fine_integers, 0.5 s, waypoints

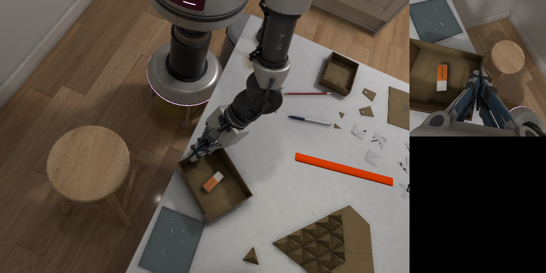R 519 229 790, 40 -29 -87, -59 -81 0, 2. Camera 790 243 1521, -40 -2 -92, -38 91 15
51892,22917,78969,27479,-9006,7292,211

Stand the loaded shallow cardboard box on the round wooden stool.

52136,19764,84969,27480,-8998,7294,0
